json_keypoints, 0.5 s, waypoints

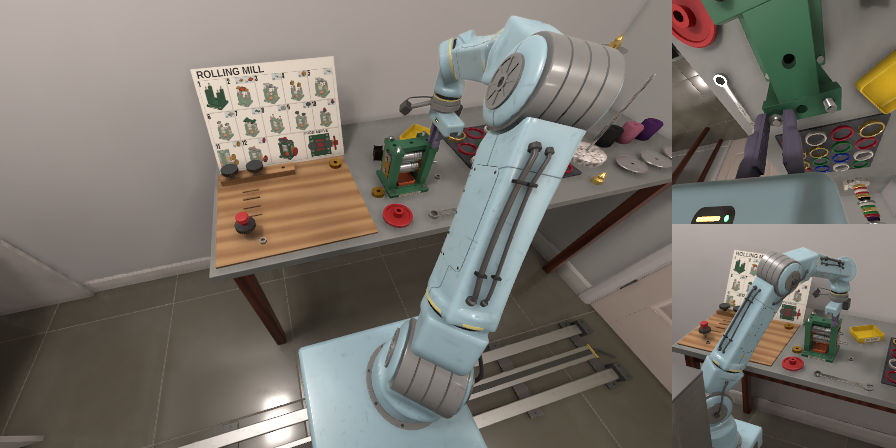R 546 -241 161, 1 0 -100, 100 -8 1, 16. Base. Camera 14 166 557, 61 -16 -78, -25 -97 0
{"arm": {"points": [544.9, -241.3, 280.5, 527.7, -239.9, 160.4, 563.5, -242.9, 160.6]}, "base": [0.0, 0.0, 0.000]}

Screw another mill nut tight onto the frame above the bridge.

{"arm": {"points": [541.0, -248.7, 280.4, 537.2, -240.2, 160.3, 545.4, -258.6, 160.4]}}
